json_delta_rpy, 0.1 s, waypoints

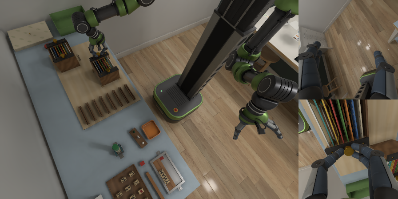R 658 -330 154, 14 -3 -99, 97 -17 15, 16, tips 0 -18 145, 12 16 146, -12 15 146. L 336 534 350, -18 68 -71, 67 -45 -59, 126, tips 0 75 145, 12 -74 147, -12 -74 147. Base. Camera 812 358 917, -30 -30 -91, -83 55 9

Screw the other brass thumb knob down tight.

{"right": {"position": {"x": 1.0, "y": 1.8, "z": 0.0}, "rotation": {"roll": 0.4, "pitch": 0.2, "yaw": -62.0}, "grip": 0.01, "thumb": {"thumb_x": 0.0, "thumb_y": 10.1, "thumb_z": -3.5}, "index": {"index_x": 0.0, "index_y": -7.0, "index_z": -2.2}, "middle": {"middle_x": 0.0, "middle_y": -7.3, "middle_z": -2.7}}, "left": {"position": {"x": -0.3, "y": 0.9, "z": -0.2}, "rotation": {"roll": -0.1, "pitch": 0.0, "yaw": -0.5}}, "base": {"forward": -0.4, "left": -0.6, "turn_left": 0.0}}
